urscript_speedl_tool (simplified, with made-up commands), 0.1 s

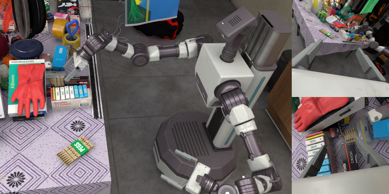R -268 1003 1103, -61 78 -15, -23 1 97, 88. L 231 962 591, -85 7 52, 48 -28 83, 104. Camera 1698, 10 71 70, 99 -13 0

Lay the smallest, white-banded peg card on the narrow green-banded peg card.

right: speedl(in_tool([0.002, 0.012, 0.012, -0.07, 0.00, 0.05]), a=5)
right: rq_move(40)
left: speedl(in_tool([0.000, 0.000, 0.000, 0.00, 0.00, 0.00]), a=5)
left: rq_move(0)
